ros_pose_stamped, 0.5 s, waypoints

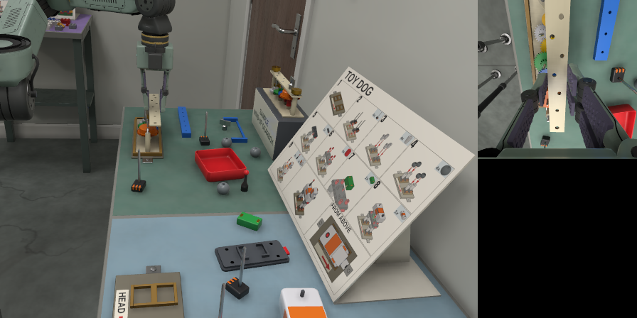R 559 52 101, 0 0 -100, 97 -25 0, 25. Base. Camera 276 -950 497, 42 78 -46, 90 -43 10
pose: {position: {x: 0.5590, y: 0.0522, z: 0.1011}, orientation: {x: -0.792, y: -0.611, z: -0.001, w: 0.000}}
gripper: {position: 0.0253}
base: {forward: 0.0000, left: 0.0000, turn_left: 0.000}

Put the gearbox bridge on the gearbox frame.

pose: {position: {x: 0.5429, y: 0.0565, z: 0.0972}, orientation: {x: -0.792, y: -0.610, z: -0.001, w: 0.001}}
gripper: {position: 0.0002}
base: {forward: 0.0001, left: -0.0003, turn_left: 0.000}
